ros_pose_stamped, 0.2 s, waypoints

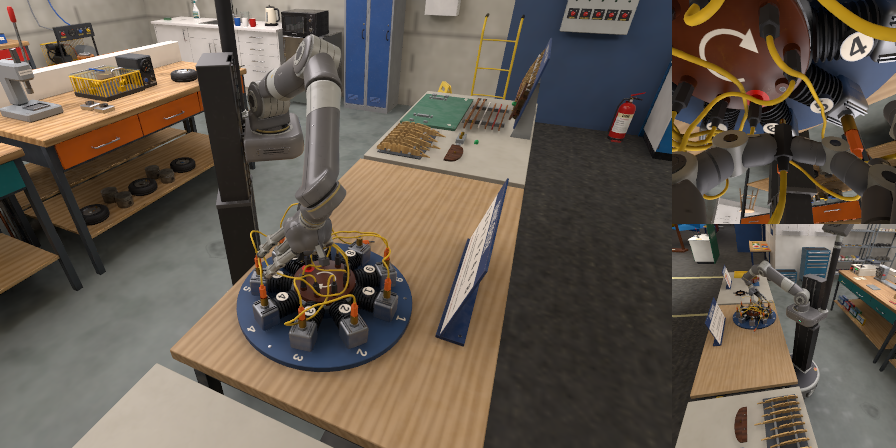R 104 -547 1001, -16 44 -88, -96 -27 4, 8, tips 0 -17 158, 30 95 176, 0 14 160, -30 95 176. Base. Camera 65 -1372 1644, 13 82 -56, 99 -16 0
pose: {position: {x: 0.1035, y: -0.5465, z: 1.0010}, orientation: {x: -0.769, y: 0.592, z: 0.203, w: 0.130}}
gripper: {position: 0.0076}
thumb: {thumb_x: 0.0000, thumb_y: -0.0172, thumb_z: 0.1578}
index: {index_x: 0.0303, index_y: 0.0951, index_z: 0.1763}
middle: {middle_x: 0.0000, middle_y: 0.0137, middle_z: 0.1600}
ring: {ring_x: -0.0303, ring_y: 0.0950, ring_z: 0.1762}
base: {forward: 0.0000, left: 0.0000, turn_left: 0.000}

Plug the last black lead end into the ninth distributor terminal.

pose: {position: {x: 0.0999, y: -0.5324, z: 0.9529}, orientation: {x: -0.762, y: 0.585, z: 0.233, w: 0.152}}
gripper: {position: 0.0000}
thumb: {thumb_x: 0.0000, thumb_y: 0.0068, thumb_z: 0.1408}
index: {index_x: 0.0303, index_y: 0.0953, index_z: 0.1762}
middle: {middle_x: 0.0000, middle_y: -0.0243, middle_z: 0.1300}
ring: {ring_x: -0.0303, ring_y: 0.0950, ring_z: 0.1763}
